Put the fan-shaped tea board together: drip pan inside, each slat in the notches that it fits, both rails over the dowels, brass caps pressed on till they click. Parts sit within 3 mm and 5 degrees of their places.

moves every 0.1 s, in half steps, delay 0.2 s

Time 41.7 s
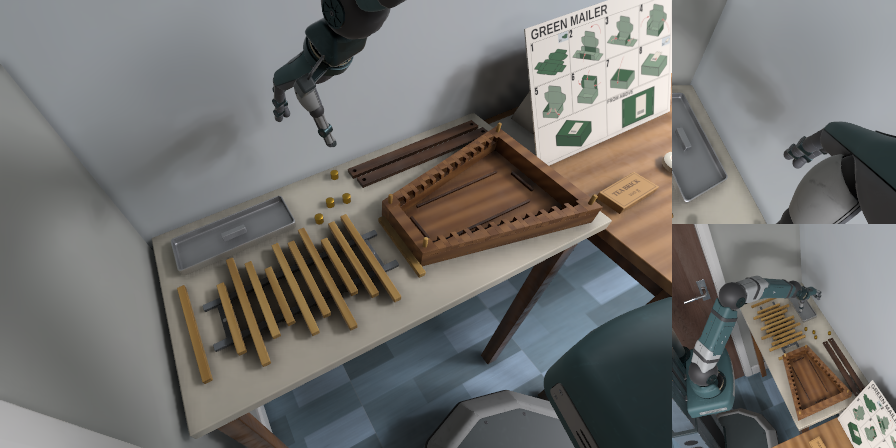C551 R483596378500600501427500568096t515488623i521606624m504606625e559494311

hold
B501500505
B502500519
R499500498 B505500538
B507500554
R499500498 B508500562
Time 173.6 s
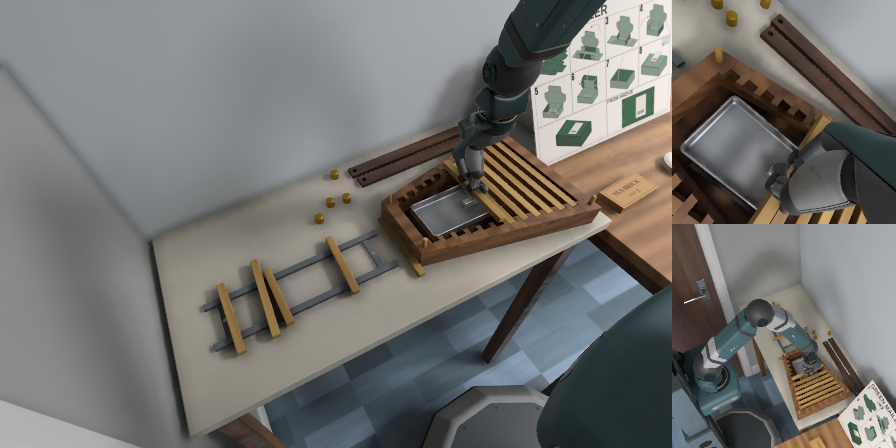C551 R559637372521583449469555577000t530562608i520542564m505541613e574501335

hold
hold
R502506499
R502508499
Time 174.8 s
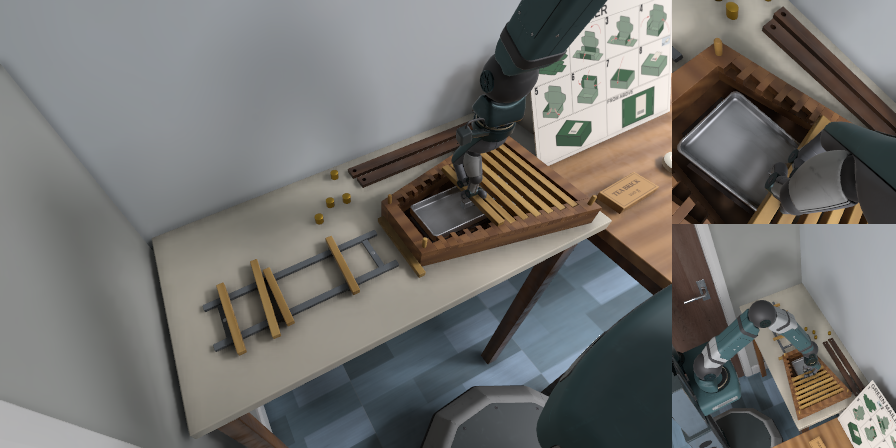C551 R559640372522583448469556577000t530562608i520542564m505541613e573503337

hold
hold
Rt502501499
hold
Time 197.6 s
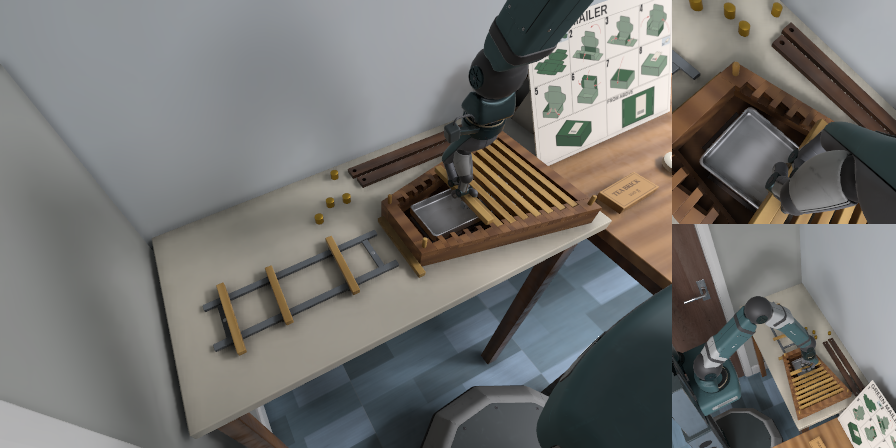C551 R554636369521583448469556577000t529562607i520542564m505541612e571500334

R498506501504498502500
R500510500504498502500
R500512500
hold
hold
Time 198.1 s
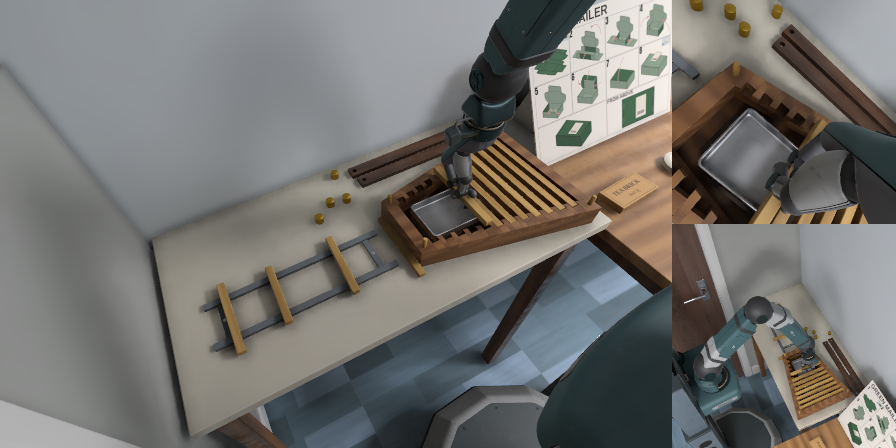C551 R554637369521584450468554577000t529562607i520542564m505541612e571501334

hold
R500504500
R500506500
R502506499
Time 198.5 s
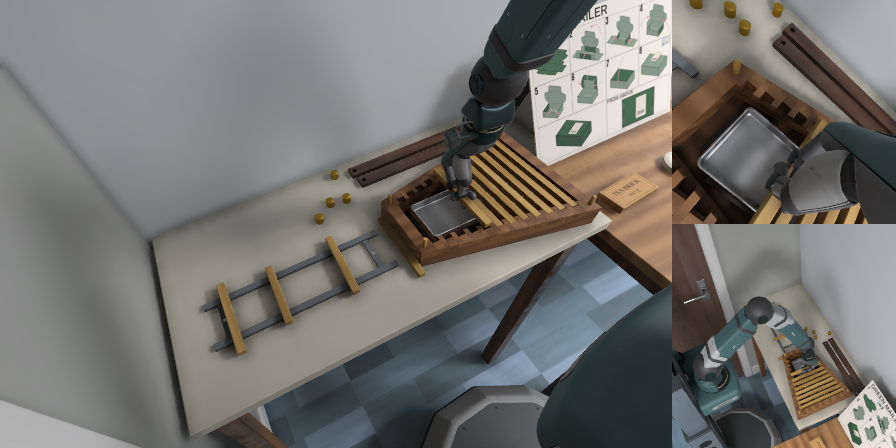C551 R554638369521584450467554578000t529562607i520542564m505541612e570501335

hold
R500502497
R500504500497502500500
R500504500
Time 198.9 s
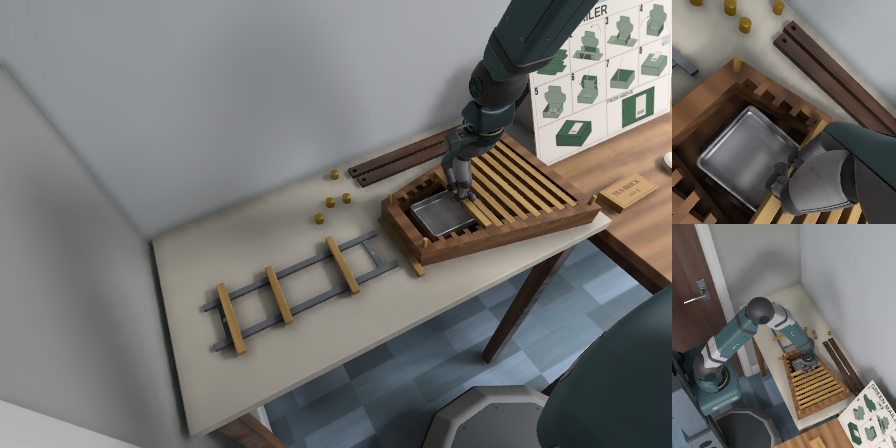C551 R554639369521584450468554578000t529562607i520542564m505541612e570502335

R501502502497500500500
R501500502
R502500503
hold
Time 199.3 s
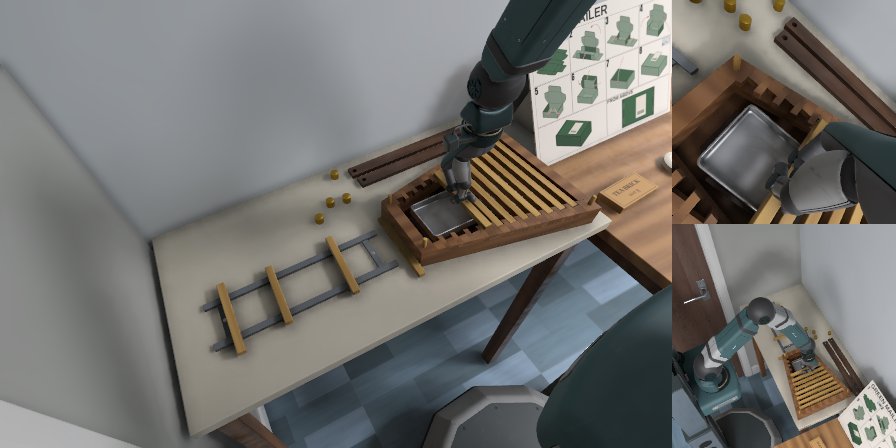C551 R554640369521583449468556577000t529562607i520542564m505541612e570503336

R503500500500500500500
hold
hold
Rt502501499m500500501
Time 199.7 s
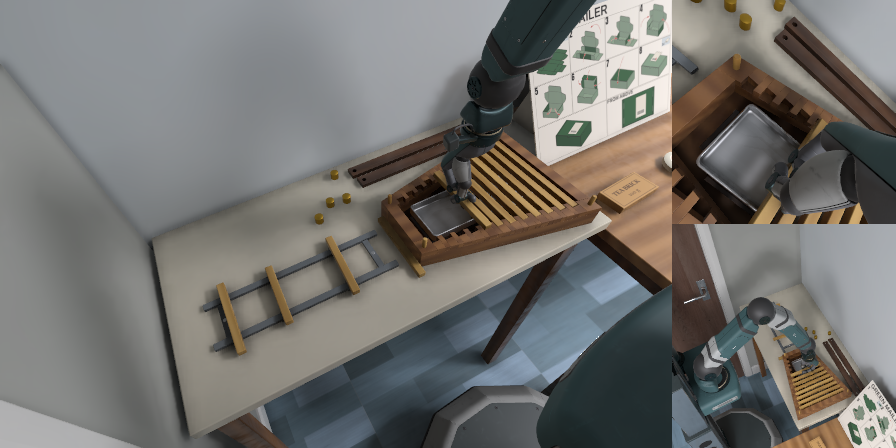C551 R554640369522583449468556577000t529562607i520542564m505541612e570503336

hold
Rt502501499
Rt502501499
Rm500501500
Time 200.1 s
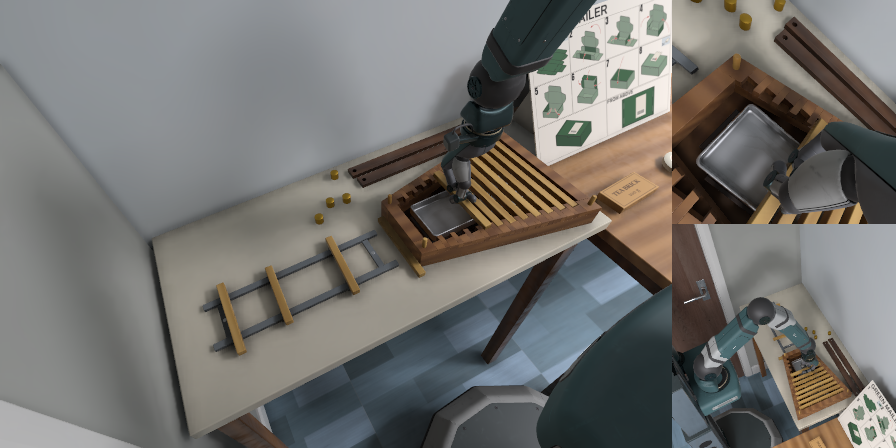C551 R554640369522583449468556577000t532562607i520542564m505541612e570503336

Rt502501499m500502500
hold
Rm500503501
Rt499500500m500503503
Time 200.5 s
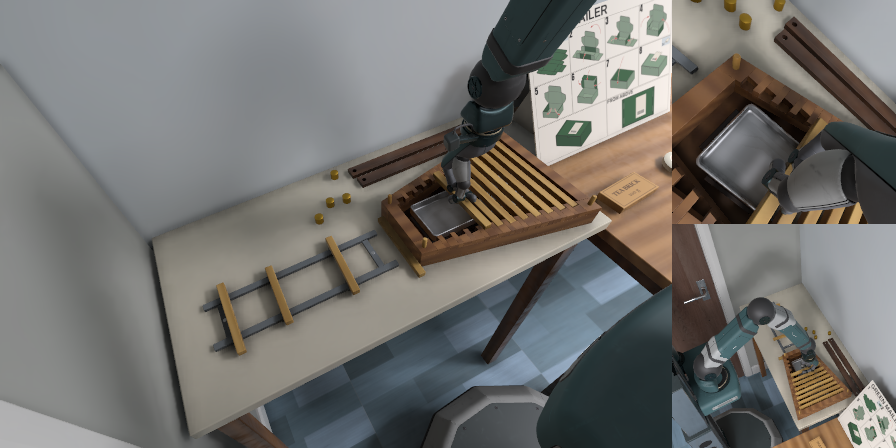C551 R554640369522583449468556577000t534562606i520542564m505541611e570503336

Rt499500500m500503503
Rt501500500m500502504
hold
R501502502t501500500m500501502
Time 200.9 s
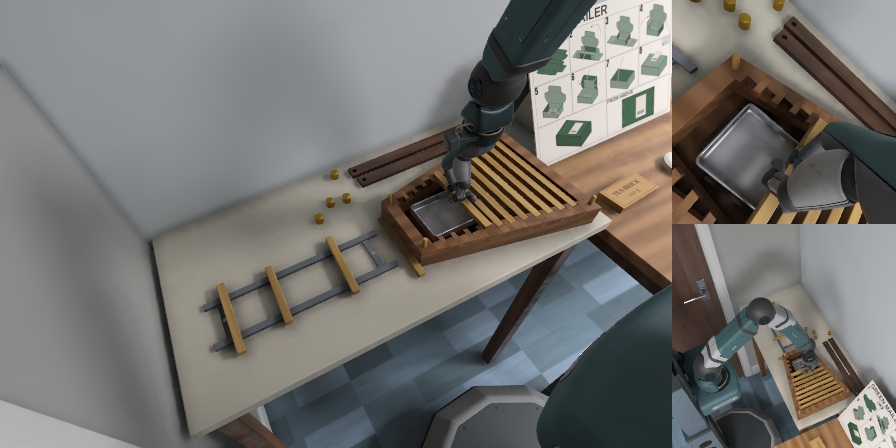C551 R554640369522583449468556577000t534562606i520542564m505542612e570503336

Rt499500500m500501500
R504500502t498500500m500500498
R508500504m500501498
R508494504m500501498
R506488501t501500500m500502500
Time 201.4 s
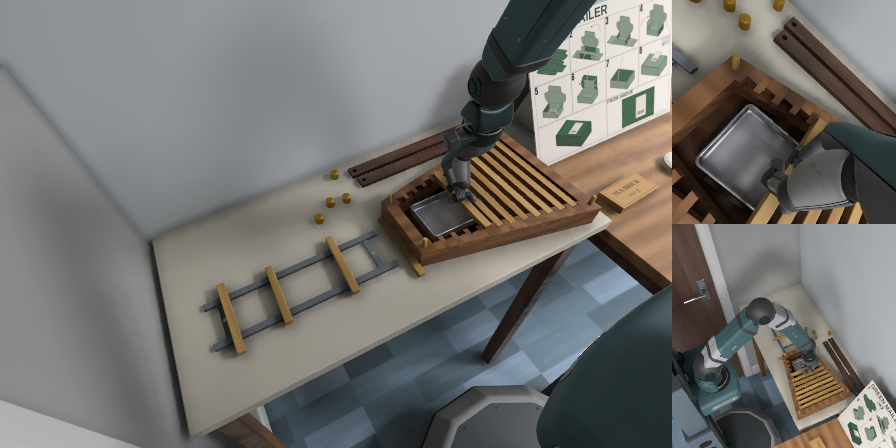C551 R554640370522583449468556577000t535562606i520542564m505541612e570503336

R503484500m500502501
R502482499m500500501
R500486500m500499501
Rt499501500
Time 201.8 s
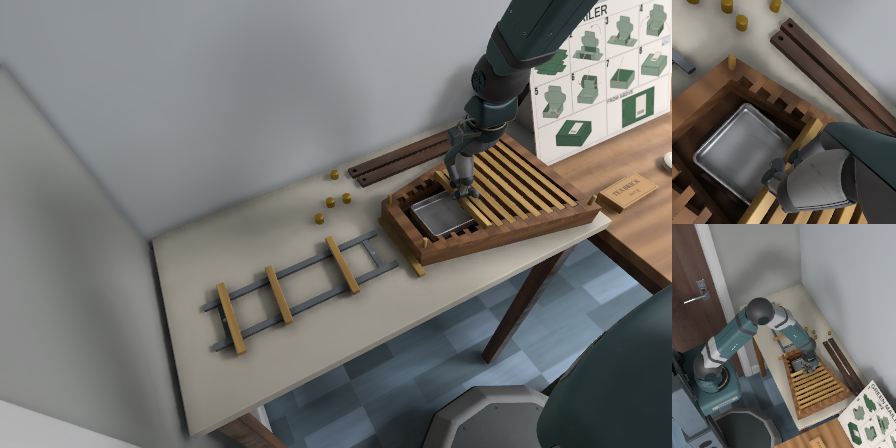C551 R555637370522583449468556577000t535562606i520542564m505542611e572501334

hold
hold
Rt499500500m500504504
hold
Rm500504504
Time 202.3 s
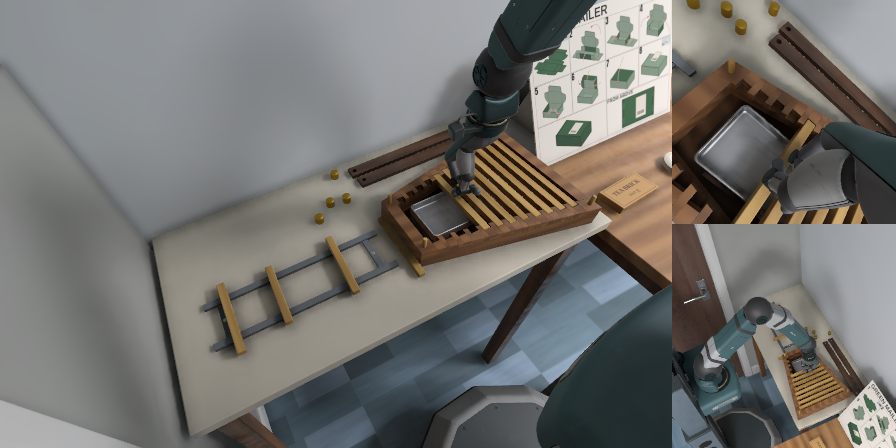C551 R555636370522583449468556577000t534563607i520542564m505541612e572500334

Rm500503503
Rm500502503
Rm500502503
hold
hold
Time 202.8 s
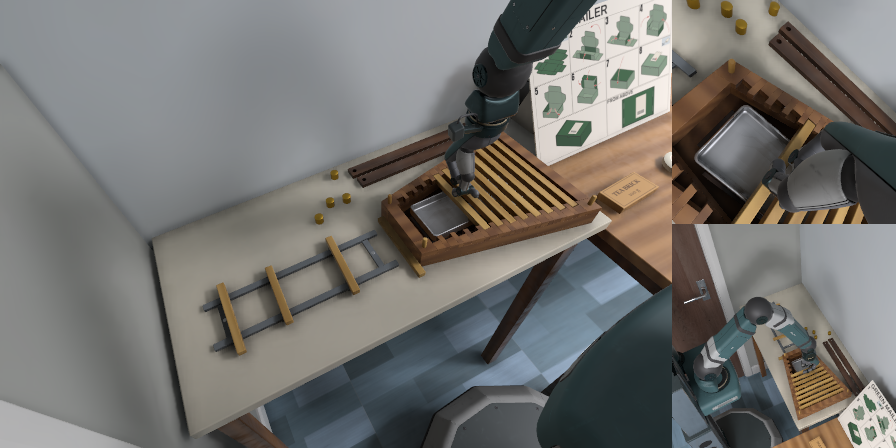C551 R555636370522583449468556577000t534562607i520542564m505548619e572500334

hold
R500484500
R499468498
R491462484500496500500
R482466468497494500500
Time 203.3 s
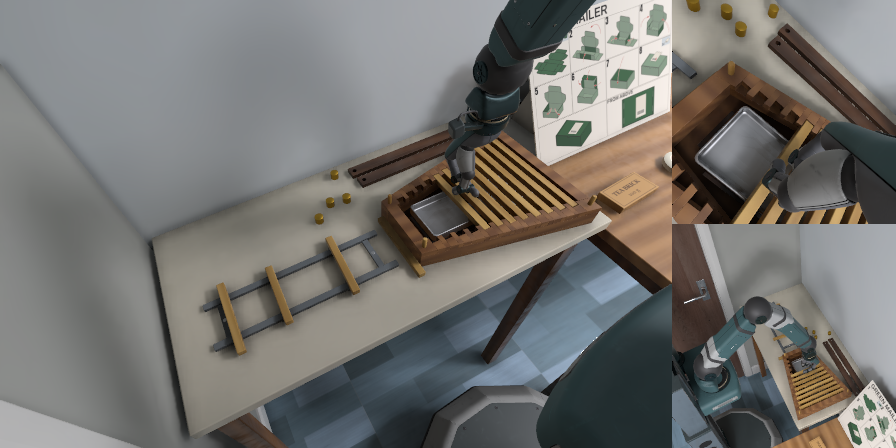C551 R555634370522583449468556577000t534562607i520542564m505548619e572499333

R470478450497492500500
R461492435497490500500
R452498421496486498500
R447500415496484498500
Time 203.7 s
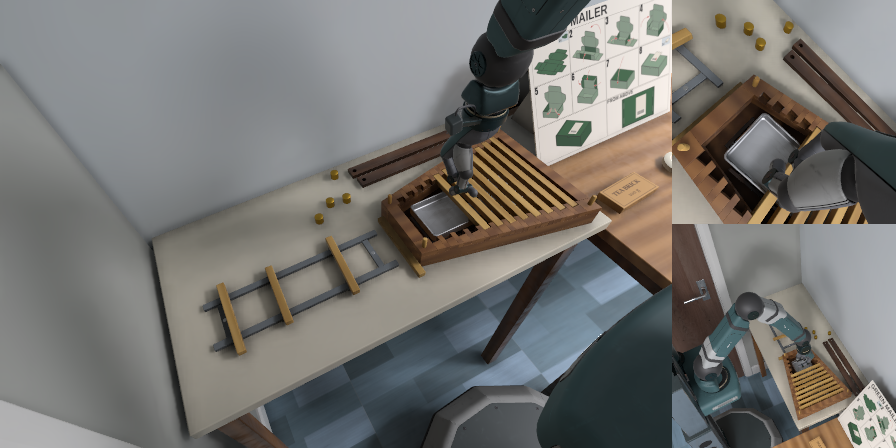C551 R551628362524583449465556575000t534562607i520542564m505548619e571494327

R447500415496486498500
R451500420496486498500
R459500431496488498500
R467500443499492498500
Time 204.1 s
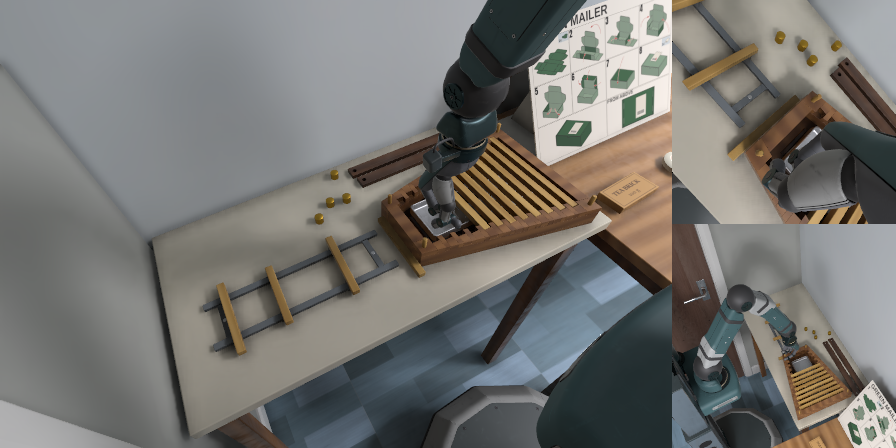C551 R539628343532581450457559568000t534562607i520542564m505548619e563491317

R473500455499494498500
R478502462
R482506471500498500500
R488506479
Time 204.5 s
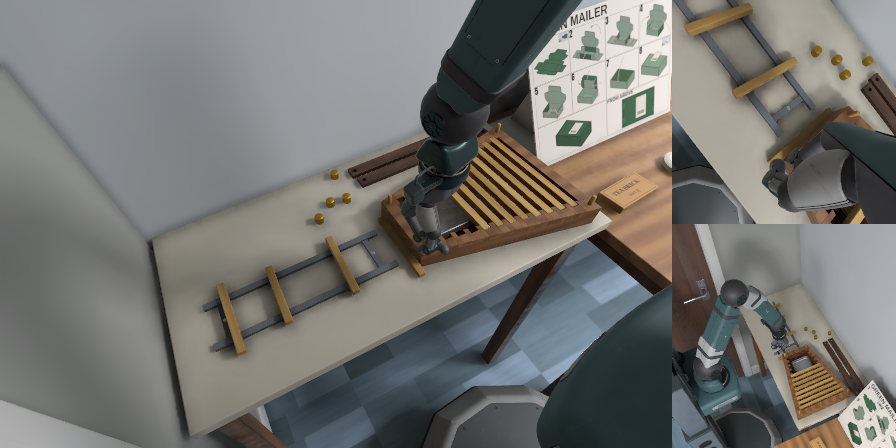C551 R534628333535580451454560565000t534562607i520542564m505548619e560490313

R493502490
hold
hold
hold
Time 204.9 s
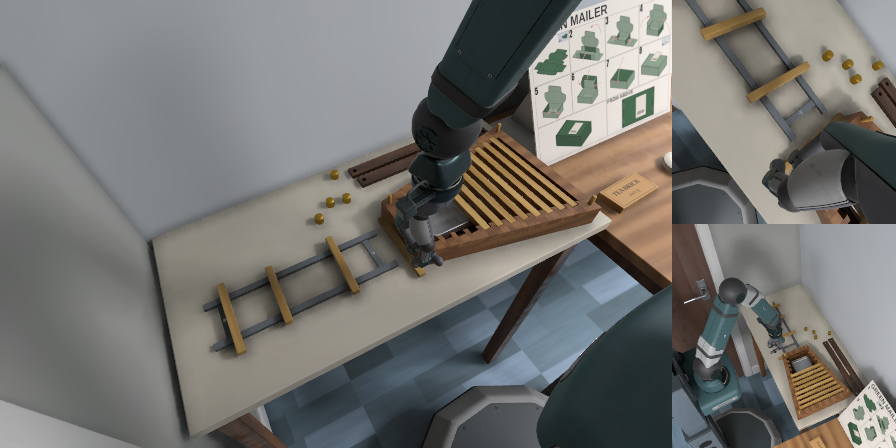C551 R531629329535580451453560565000t534562607i520542564m505548619e557490311

R504510495497502495500
R506522488491506491500
R507534483489510488500
R508538480488512486500
R508542480488512486500
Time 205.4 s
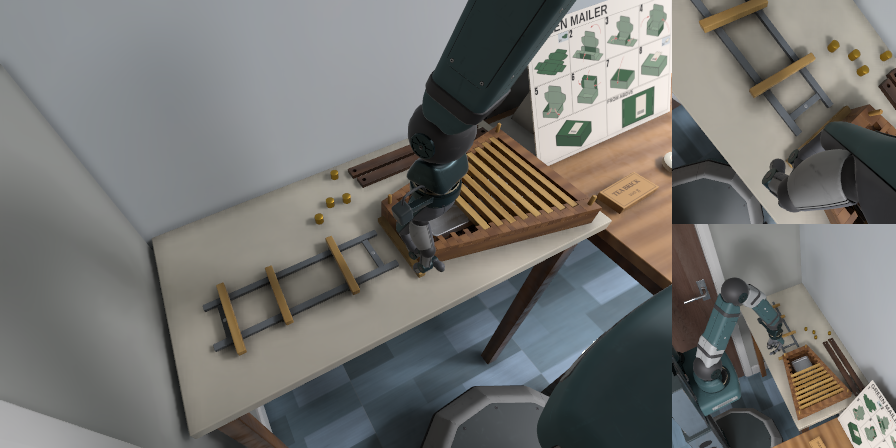C551 R532632328537577447458564564000t534562607i520542564m505548619e555492313

R506544484492510489500
R503540490495506493500
R502532496
R502526499
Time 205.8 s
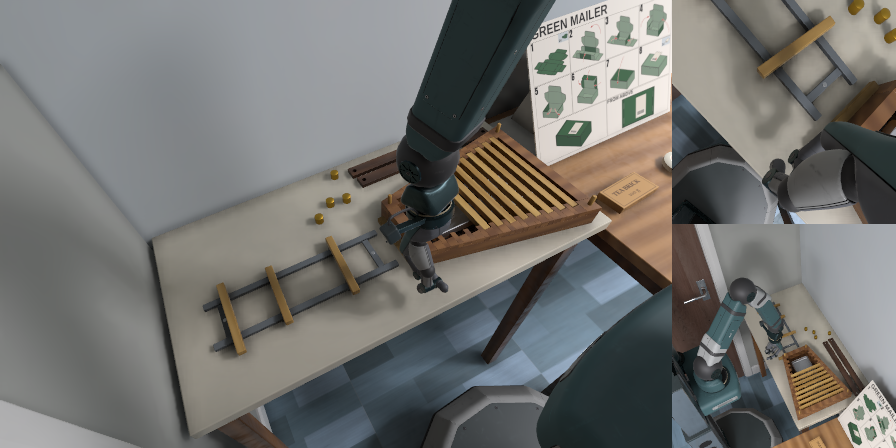C551 R534640324539569439469572562000t534562607i520542564m505548619e549499318

R501522502
R497516507
R494508512
R492502516
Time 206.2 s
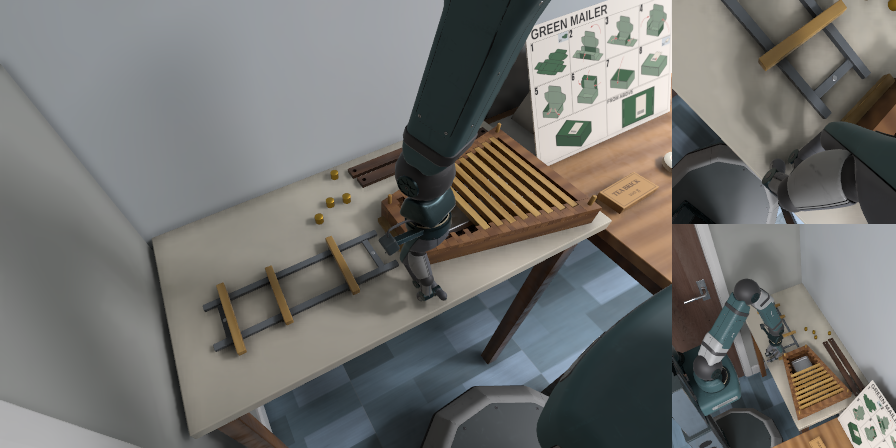C551 R534646323539568438470573562000t534562607i520542564m505548619e545504321

R491500519
R489500525m499500501
R486500532
R484500536500500500500
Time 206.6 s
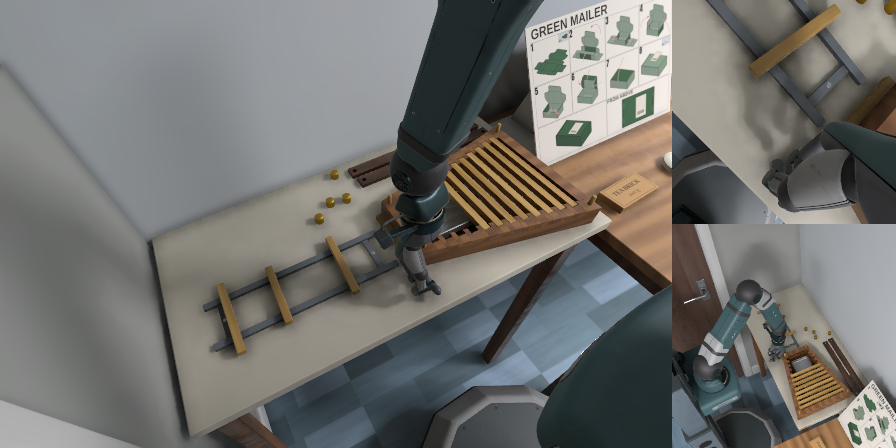C551 R532646328539569438469573562000t534562607i520542564m505548620e545506323

R482500537
R482500537500500500500m501500499
R482500537m501501499
R482500537
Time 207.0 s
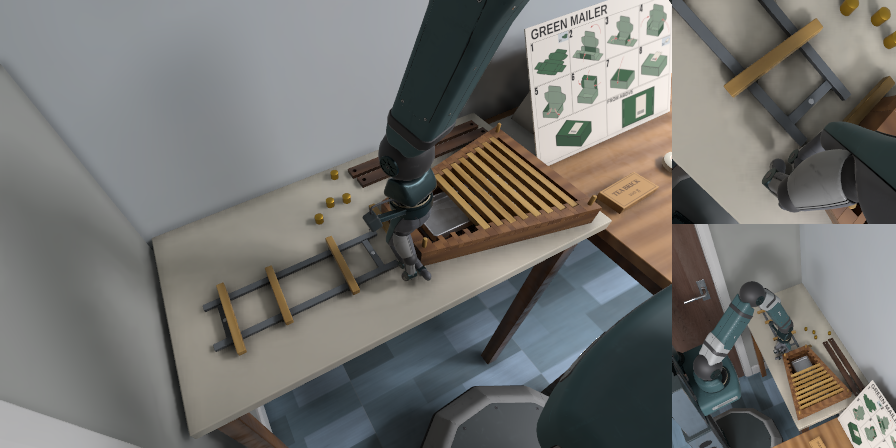C551 R528646335538568438469573561000t534562607i520542564m504548620e545508325

R482500537500500500500
R482500537m500501501
R482500540m499500501
R482500537
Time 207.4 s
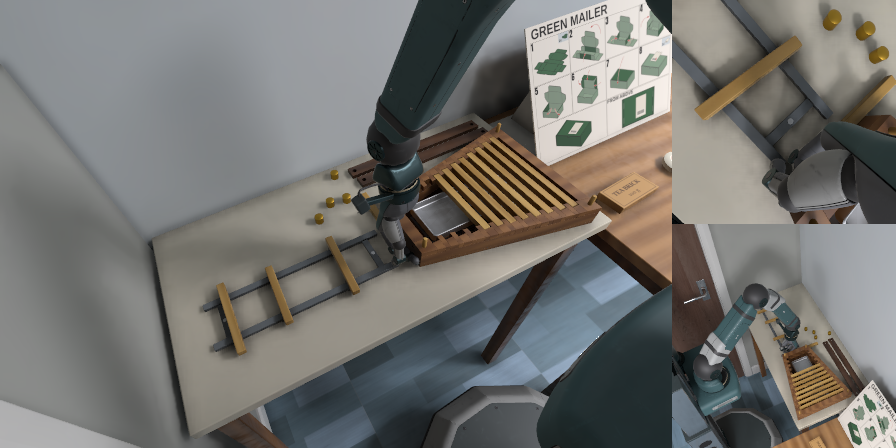C551 R524646343538568438469573561000t534562607i520542564m505549619e545511328

R482500537500500500500m500499500
R485500530m500499500
R490500524
R495498513
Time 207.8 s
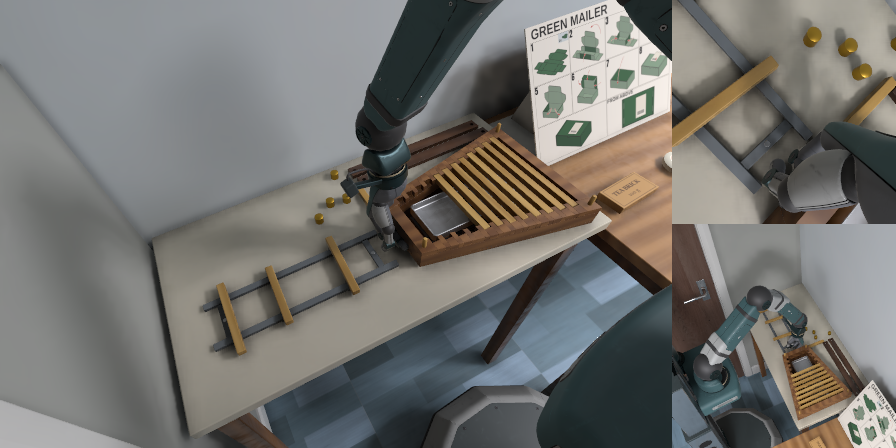C551 R521646351538568437469573561000t534562607i520542564m504548620e545515331

hold
Rm501501500
hold
R500498500
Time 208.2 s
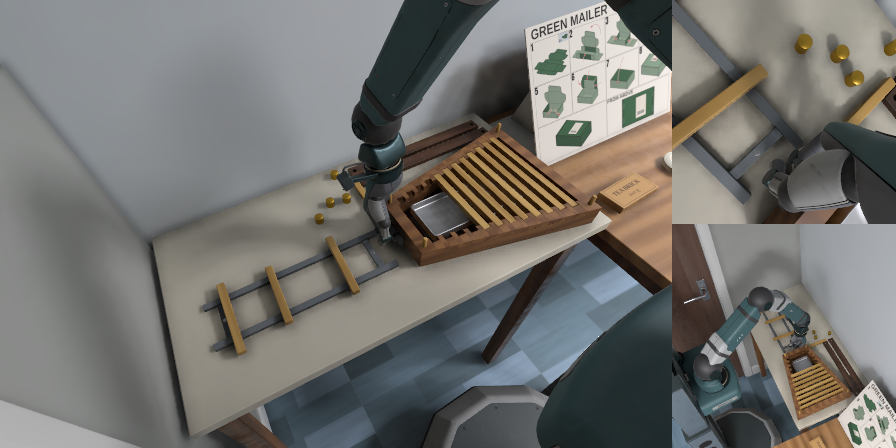C551 R520646353538568437469573561000t534562607i520542564m504548620e545516332

R499488498
R498476501501500502500m499500500
R495470511502500503500
R489470523505500504500
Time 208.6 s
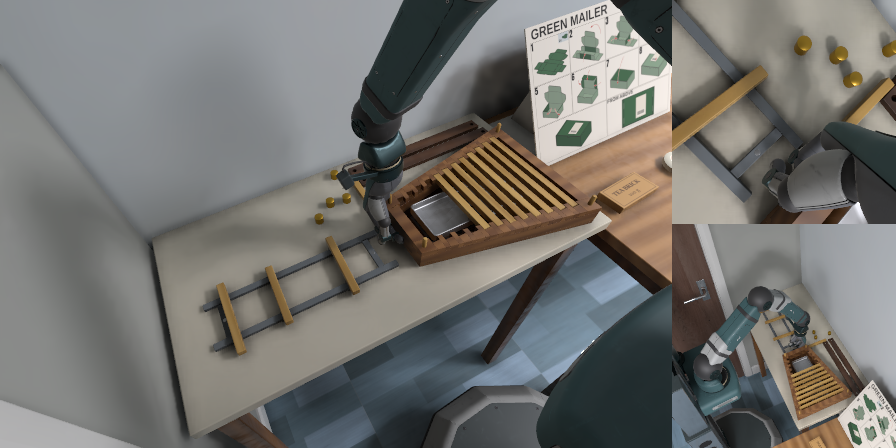C551 R519644353538569438469573561000t534562607i520542564m505548620e545514331

R482478540507500507500
R475486552509500509500
R473492558511500509500
R471492560511500509500
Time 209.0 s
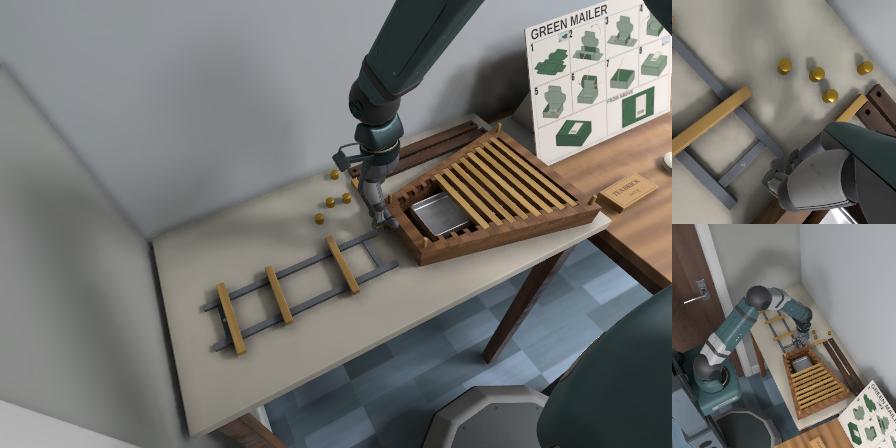C551 R516639359535572441466569564000t534562607i520542564m504548620e547512331

R477494553510500507500
R484496546510502507500
R494502536510506507500
R501504529509510506500
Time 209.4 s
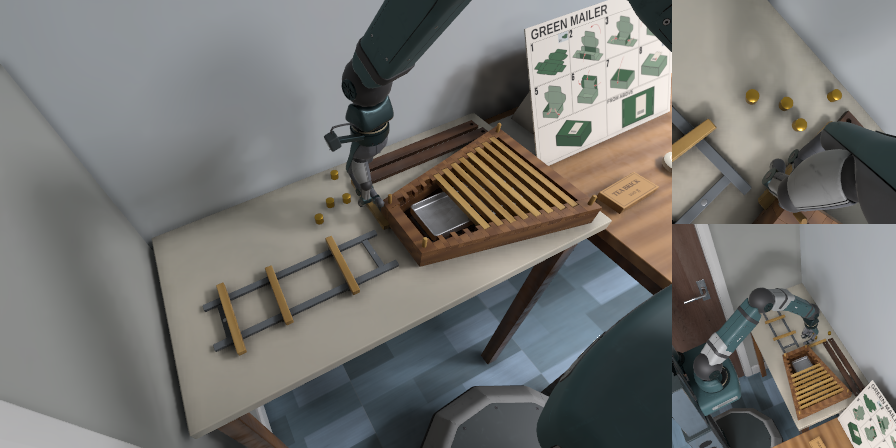C551 R511638371530578446462562569000t534562607i520542564m504548620e547515333

R506508523507514507500
R508510521507514507500
R507508517506510505500
R505506511505508504500
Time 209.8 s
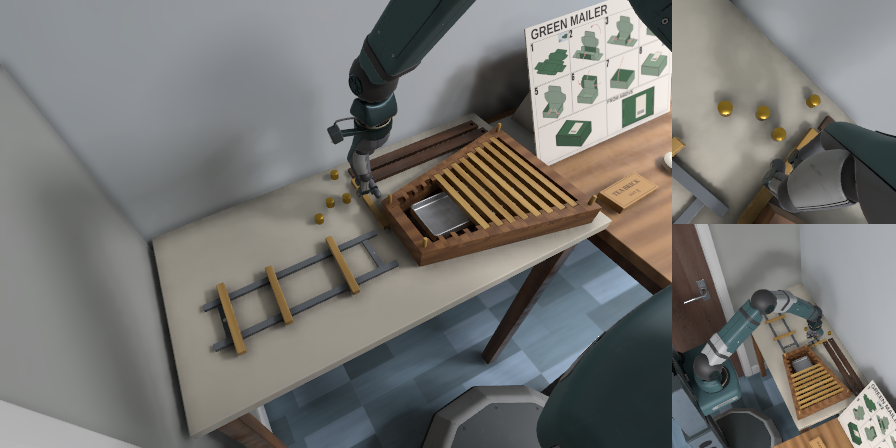C551 R511639377522583449465556575000t534562607i520542564m504548620e549516335

hold
R501500502
hold
hold
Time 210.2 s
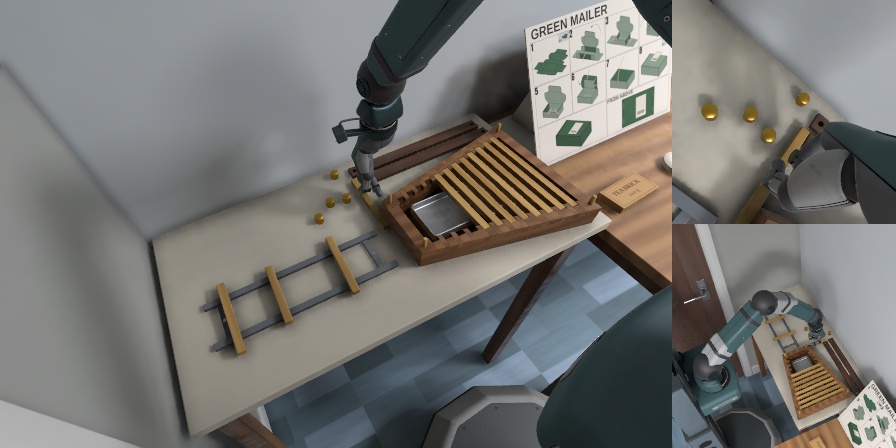C551 R511640379518585450467553578000t534562607i520542564m504548620e550516336

Rm501496496
hold
Rm500496496
Rm500497497
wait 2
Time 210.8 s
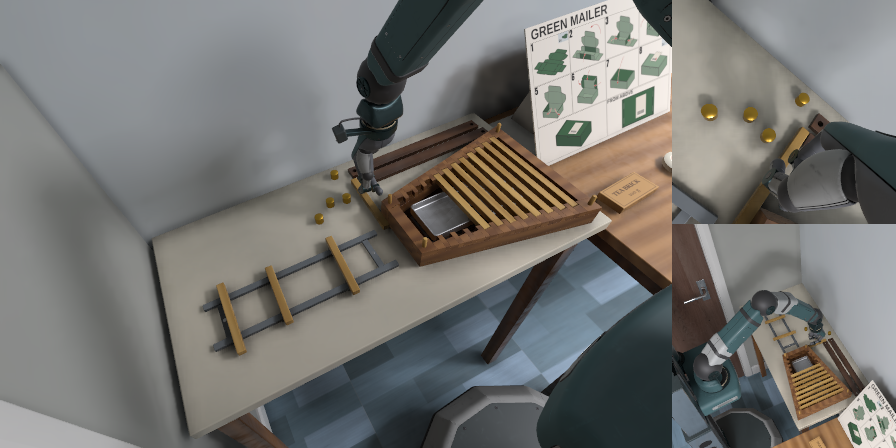C551 R511640379518585450467553578000t534562607i520542564m505544616e550515336

hold
hold
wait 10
R500512500
R501526502500502500500
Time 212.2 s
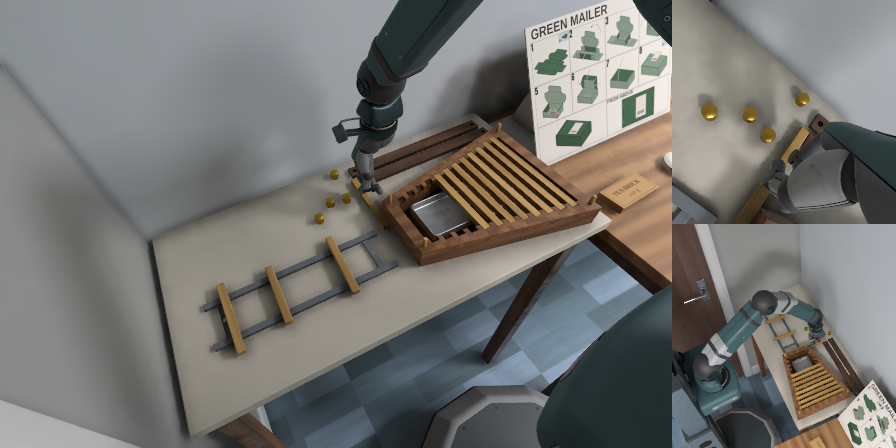C551 R511640379518585450467553578000t534562607i520542564m505543614e550515336

R501530502
R501524502500502500500
R500520500
R502520499500502500500
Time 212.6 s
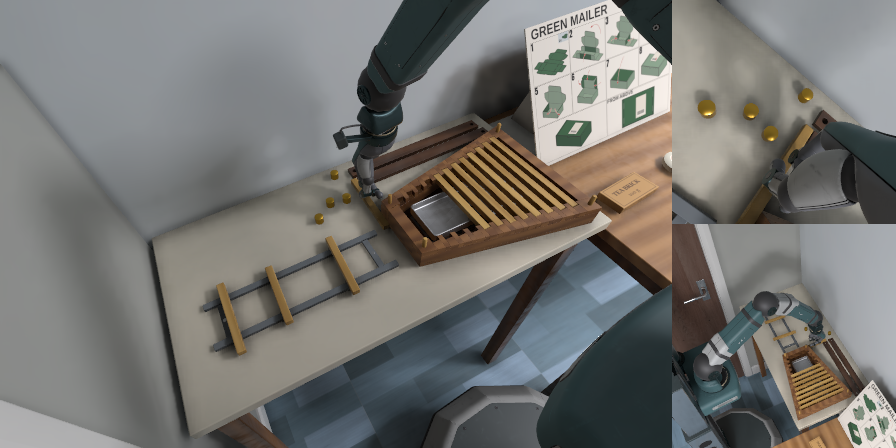C551 R511645380518585450468553579000t534562607i520542564m505543614e549519338

R499518498
R497514500
R493510497t501500500m500501500
R491506494m500503501
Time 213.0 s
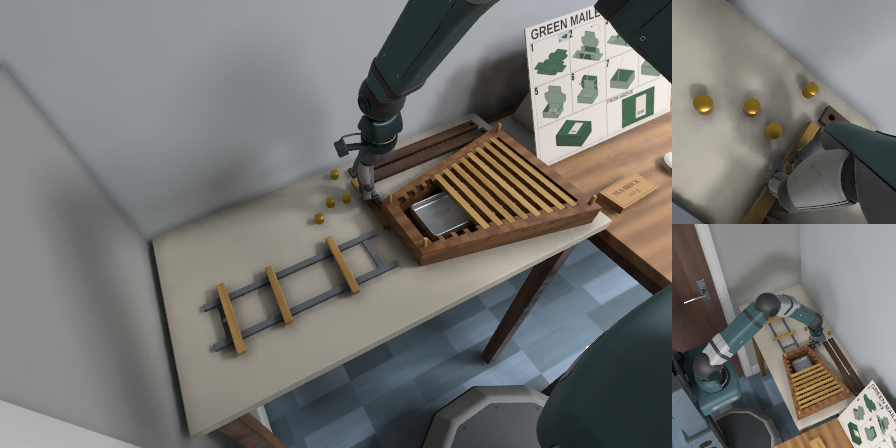C551 R511649380517585450469553579000t534562607i520542564m505542614e548521339

R492504496t501500500m500504502
Rm500504502
hold
R500500500t499501500m499503503
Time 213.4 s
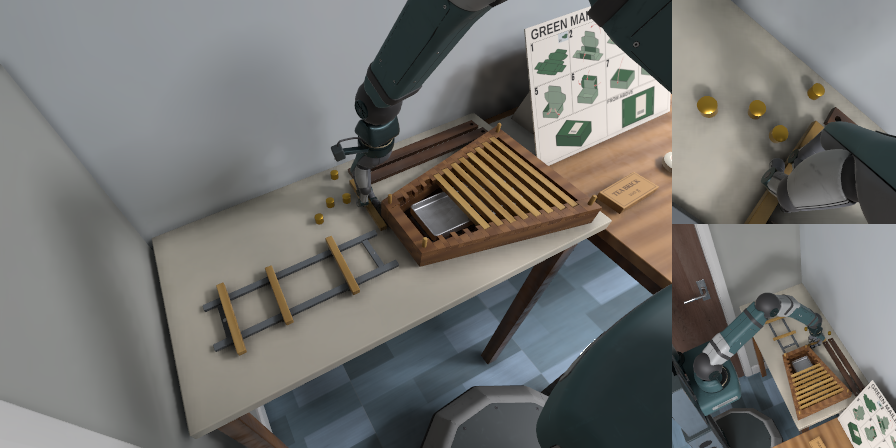C551 R510650379517585450469553579000t535562607i520542564m505543613e547522338

Rt498501500
R500500500m499502503
R500498500t499500500m500500501
Rm500499500
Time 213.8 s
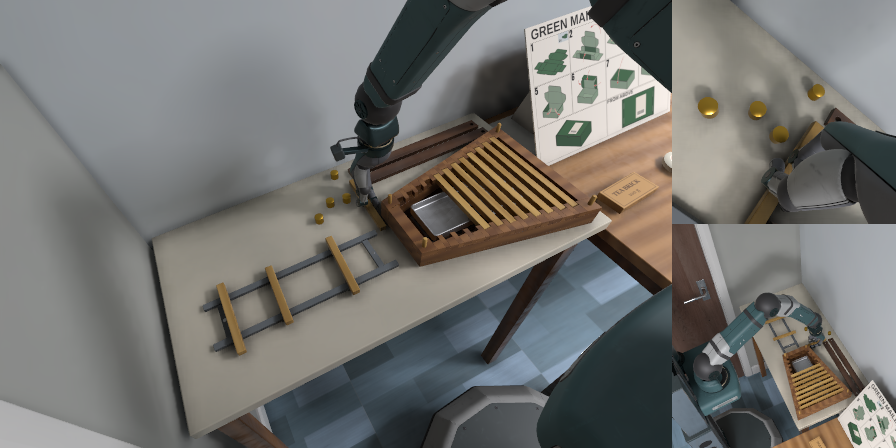C551 R510650379517585450469553579000t534562607i520542564m505544615e547522338

Rm501498498
hold
hold
Rt491502500m500500499
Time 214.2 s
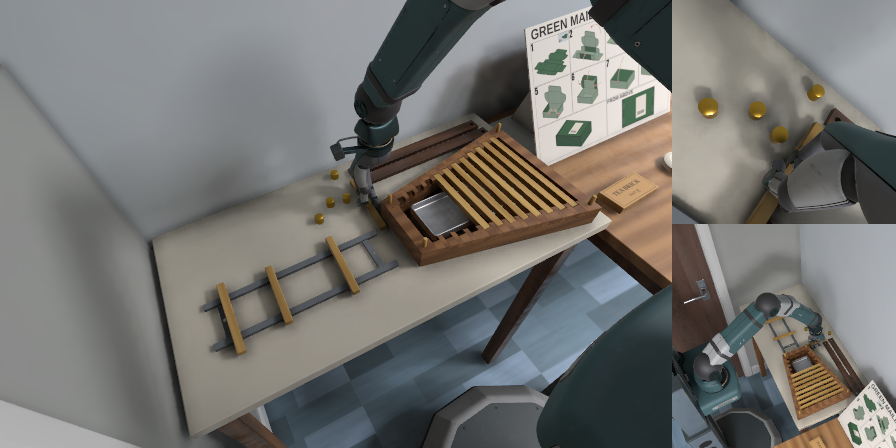C551 R510649379517585450469553579000t534562607i520542564m505543615e547522338

hold
Rm500502500
R502502499m501504502
Rm501506504
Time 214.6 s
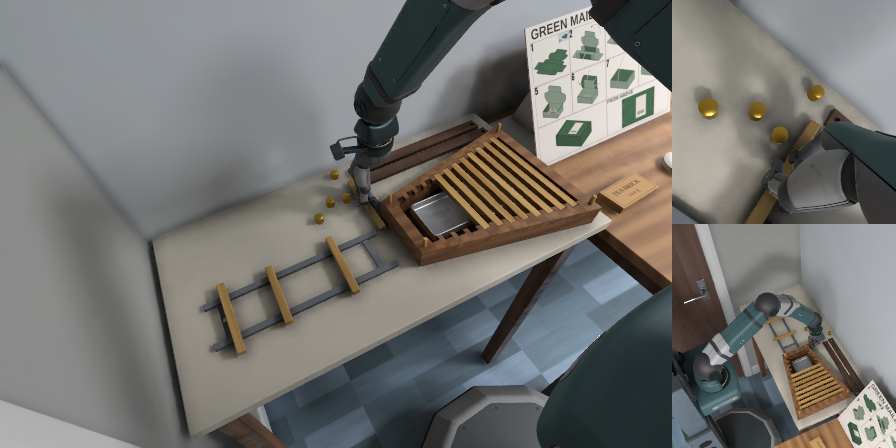C551 R510649379517585450469553579000t534561608i520542564m505541612e547522338

Rm500507506
hold
hold
Rm500496497
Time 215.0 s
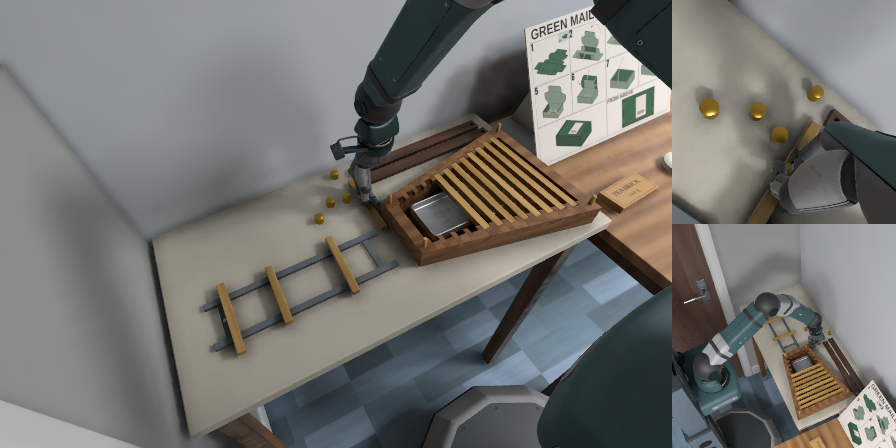C551 R510649379517585450469553579000t531562607i520542564m505543614e547521338

Rm500493494
Rm501492493
Rm501493494
Rt502501499
